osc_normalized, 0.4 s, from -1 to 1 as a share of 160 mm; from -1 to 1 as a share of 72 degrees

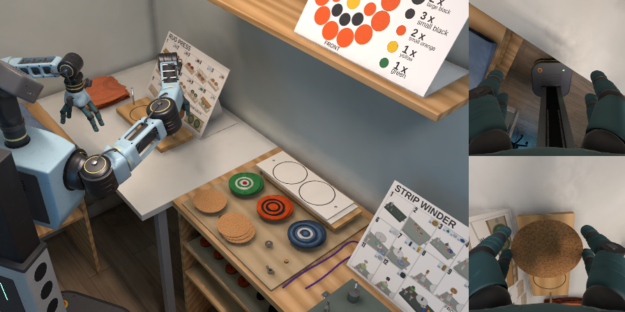R 615 -196 145, 0 0 -100, -82 57 0, 93, tips 19 -56 132, 19 54 134, -19 60 132, -19 -60 132. L 410 53 189, 0 0 -100, 0 -100 0, 112, tips 19 66 131, 19 -66 131, -19 -66 131, -19 66 131. Base. Camera -845 -948 1257, 74 26 -63, 33 -94 1

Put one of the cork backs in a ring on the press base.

[0.003, 0.011, 0.004, -0.002, 0.000, 0.000, -0.67, 0.000, 0.000, 0.000, 0.000, 0.000, 0.000, 0.000, 0.000, 0.000, 0.000, 0.000, 0.000, -0.001, 0.009, 0.000, -0.002, 0.000, 0.000, -1.00, 0.000, 0.000, 0.000, 0.000, 0.000, 0.000, 0.000, 0.000, 0.000, 0.000, 0.000, 0.000, 0.242, 0.212, 0.043]
